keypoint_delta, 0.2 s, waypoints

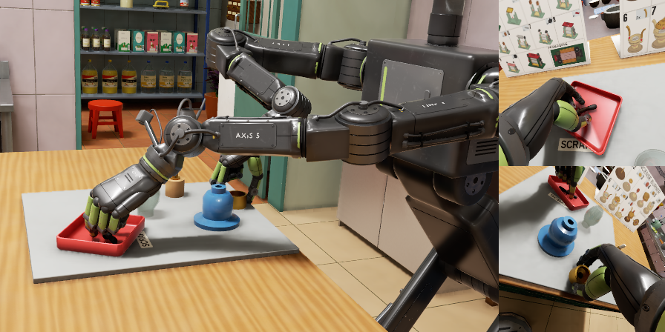R 3 428 1190, 0 100 0, -98 0 -20, 34, tips 15 22 124, 24 70 125, 6 73 125, -10 40 59, -21 39 54. L -226 428 988, -25 93 28, 75 0 66, 13, tips 15 -27 125, 15 -67 126, 6 -44 74, -10 -40 66, -22 -40 59. Base. Camera 459, 2 29 96, 100 -7 0

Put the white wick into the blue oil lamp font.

R500482500485501497514501503t503534487i497482495m499483493r500501499l500500499 L499482500505500502498500497t500500500i500500499m500500499r500500500l500500500 B500500500
